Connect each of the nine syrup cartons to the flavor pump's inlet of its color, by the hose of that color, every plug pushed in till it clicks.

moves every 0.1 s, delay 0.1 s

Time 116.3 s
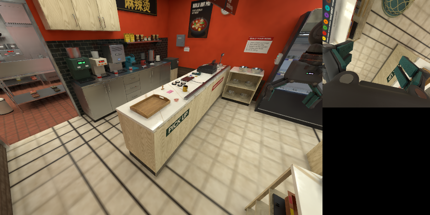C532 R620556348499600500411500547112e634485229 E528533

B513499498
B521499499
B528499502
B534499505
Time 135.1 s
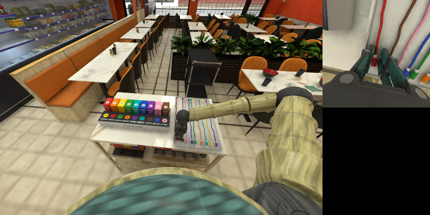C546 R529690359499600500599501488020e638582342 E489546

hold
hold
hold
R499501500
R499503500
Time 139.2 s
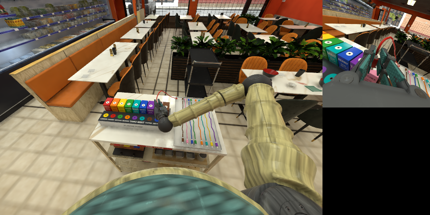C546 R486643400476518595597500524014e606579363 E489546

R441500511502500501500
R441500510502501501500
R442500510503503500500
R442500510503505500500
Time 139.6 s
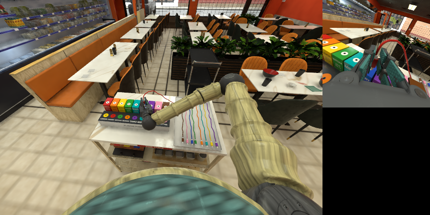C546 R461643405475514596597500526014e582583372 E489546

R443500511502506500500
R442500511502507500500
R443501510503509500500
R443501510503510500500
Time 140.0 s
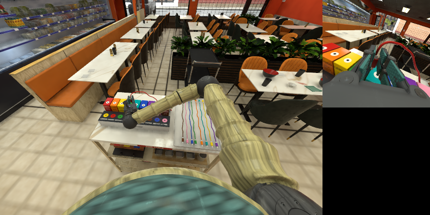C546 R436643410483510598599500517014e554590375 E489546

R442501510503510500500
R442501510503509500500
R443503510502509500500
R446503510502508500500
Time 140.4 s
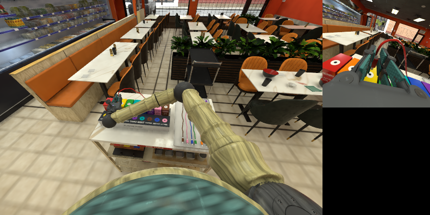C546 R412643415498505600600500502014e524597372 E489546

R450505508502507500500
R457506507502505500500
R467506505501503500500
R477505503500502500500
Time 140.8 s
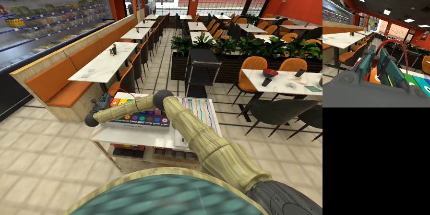C546 R390645419509501600600500491014e498603362 E489546

R486504502
R493504501
hold
hold
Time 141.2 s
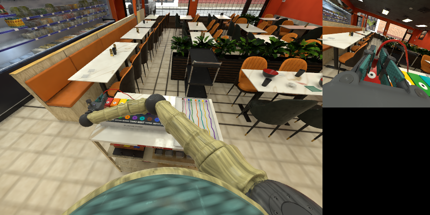C546 R383646420511501599599501489014e490605358 E489546

R500500500
R500500500500500499500
hold
hold
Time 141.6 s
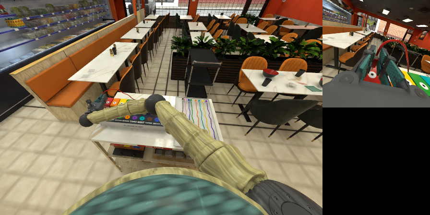C546 R383647420511501599599500489014e490605357 E489546

R502501496499499500500
R504502493
R503503494499499500500
R501504497
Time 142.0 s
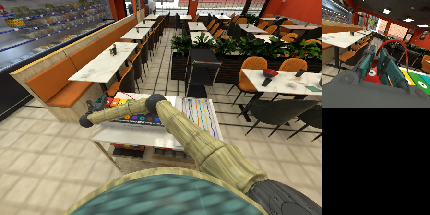C546 R384647418510502599600500490014e491605358 E489546

R500505499
R500506501
R501506505
R502507507
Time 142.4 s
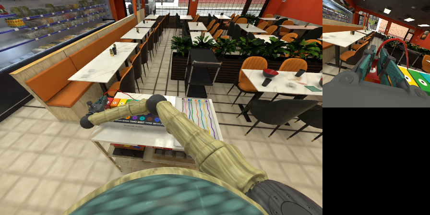C546 R384649418510503600600500491014e491606358 E489546

R501508504
R500508499
R499506497
hold
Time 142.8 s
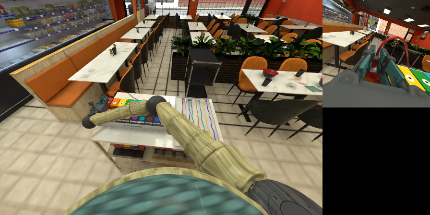C546 R384652420510501600600500490014e491608357 E489546

hold
hold
R499508497
R499512497
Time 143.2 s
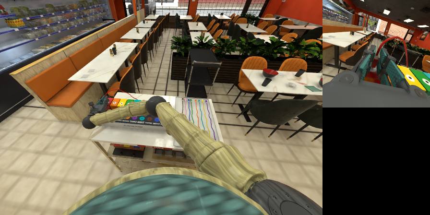C546 R384652420510501600600500490014e490608357 E489546

R499513498
R499514498
R499514498
R499513498
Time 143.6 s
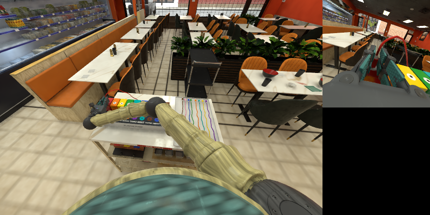C545 R384654420510500600600500490014e489609357 E489546

R499504498
R499499498
hold
R499498497
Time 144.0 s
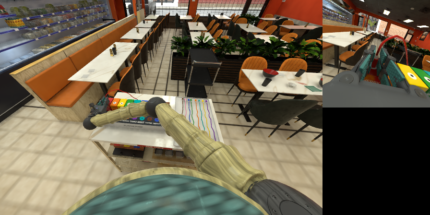C546 R384654420510501600600500490014e490609357 E489546

hold
hold
hold
R500499499
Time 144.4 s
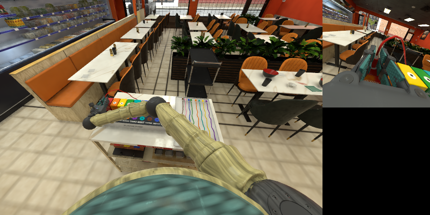C546 R384654419510502600600499490014e491609357 E489546

hold
hold
hold
R500499499500500500513
hold
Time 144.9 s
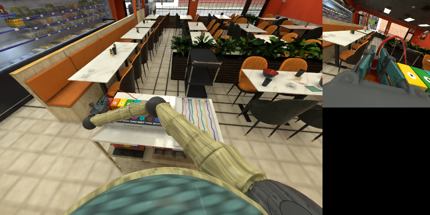C546 R384654419510502600600499490014e491609357 E489546

hold
hold
hold
R500500496
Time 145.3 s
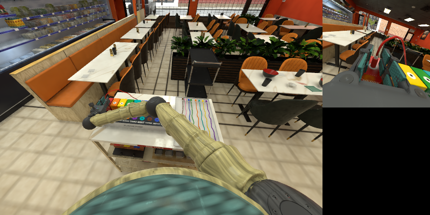C546 R384654419510502600600499490027e491609357 E489546

R499498491
R500494484498499500500
R503491480495498500500
R510489480489495500500
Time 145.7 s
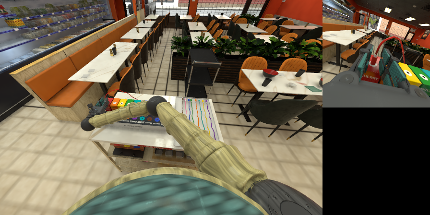C546 R384653414508505600600499492027e492608357 E489546

R516486483484492500500
R524483489478489499500
R531483496473486497500
R537484504471483495500
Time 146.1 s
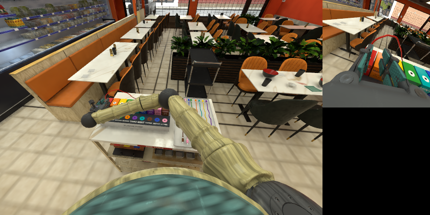C546 R392647407495531595600498506027e507602366 E489546

R541489510471482493500
R544494517473480491500
R547498522475478489500
R549500526475476488500
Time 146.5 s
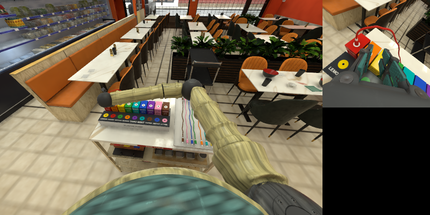C546 R409643412478567571594494535027e538593374 E489546

R550500527475476488500e554482501
R549501527477476488500e541488499
R549504528480475487500e531491498
R548507530483474486500e519494498
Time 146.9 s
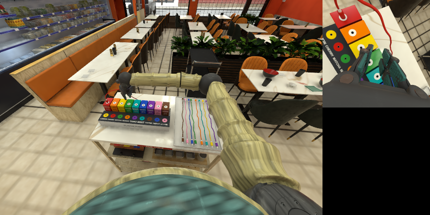C546 R430644423474590535574495567027e560585376 E489546

R548510533486472486500e509497499
R547515532489471486500e501500500
R546519532492472486500
R542524527492474488500
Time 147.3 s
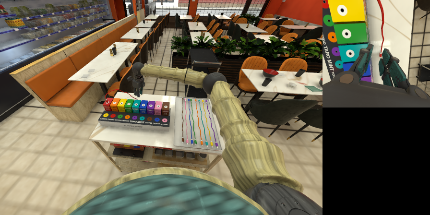C546 R451649437485598508540498592027e565584375 E489546

R537530519490476490500
R529534510489480493500
R522535504490485496500
R515529500492491497500
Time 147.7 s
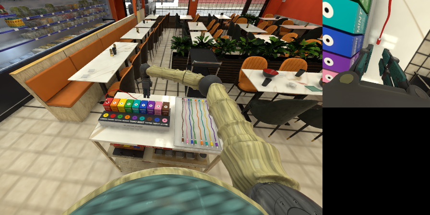C546 R466662444497599490508510599027e561587375 E489546

R508520498494495498500
R503510498497497499500
hold
hold
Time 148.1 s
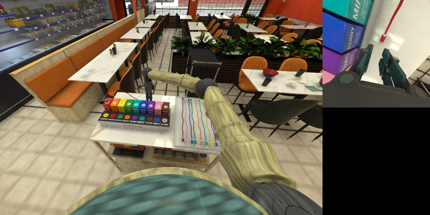C546 R469670444500598482501518598027e558593375 E489546

hold
R500500500
R498502500500501501500
R492506500501502502500
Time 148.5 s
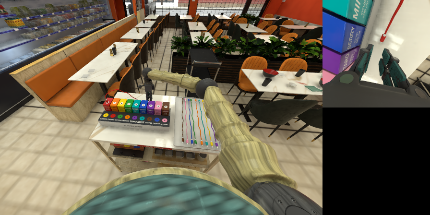C546 R469670444499598483501517598027e558592375 E489546

R485513500503503505500
R476521501504504508500
R472527501504505509500
R475528500504504508500e494523496
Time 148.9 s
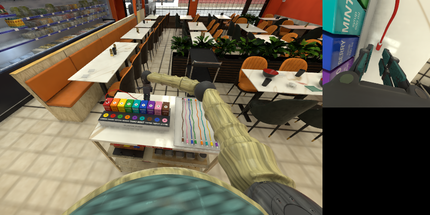C546 R462677444490599487505514599027e557596374 E489546

R482525500503503506500
R490520499502502503500
R496514499
R498509499
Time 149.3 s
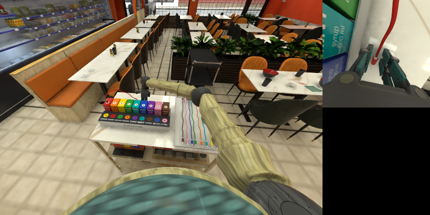C546 R455687444484598490508511599027e554604373 E489546

R498505499
hold
hold
R500500500500500500473
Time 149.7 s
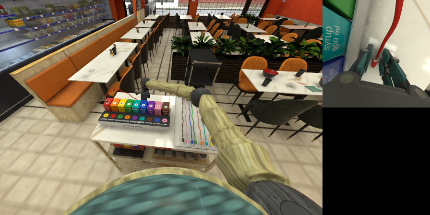C546 R455689444483598491508511599027e553606373 E489546

hold
hold
hold
hold
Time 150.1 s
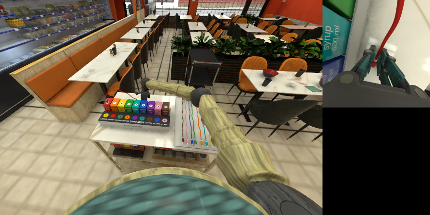C546 R455689444483598491508511599014e553606373 E489546

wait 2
R500492500
R499484502
R496473506500502499500
R491464508500505499500
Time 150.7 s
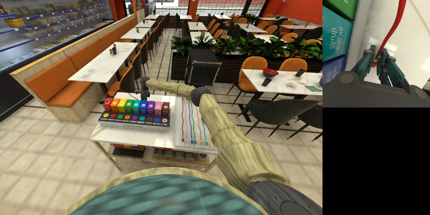C546 R455686444483598491508511599014e553604373 E489546

R482456505501509497500
R474452501502512496500
R467452495502514495500
R463454490502514495500e473474502
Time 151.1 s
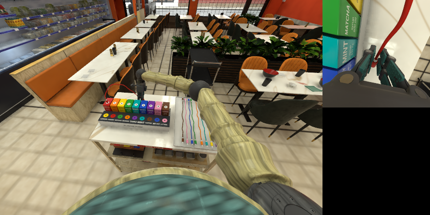C546 R448668447486599494520509597014e548594375 E489546

R460457484502511494500e469476500
R460461479503508495500
R463470472504507497500
R467479465505508500500
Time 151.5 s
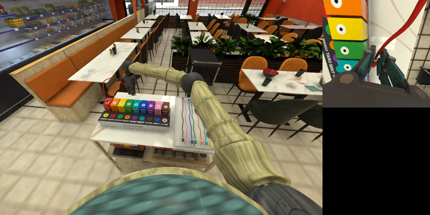C546 R431649440493600499537503593014e536583375 E489546

R472489459507511504500
R477496456508514508500
R479501453508519511500e519503502
R481503452509523512500e518508501
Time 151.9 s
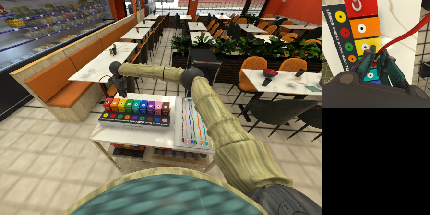C546 R419644424489599511552496585014e537578376 E489546

R482505457510526512500e510515500
R482507462510528512500e500515499
R482510470514529512500e488509499
R481513477519529511500e475510497
